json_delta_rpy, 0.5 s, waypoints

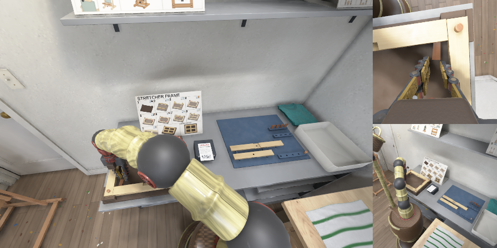R 358 533 855, -15 -1 -99, -5 100 0, 26. Base. Camera 54 198 1615, 66 -1 -75, -1 -100 1

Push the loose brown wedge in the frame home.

{"arm": {"position": {"x": -7.2, "y": -12.4, "z": -1.5}, "rotation": {"roll": 0.4, "pitch": -8.6, "yaw": 5.2}}, "base": {"forward": 0.1, "left": 0.0, "turn_left": 0.0}}
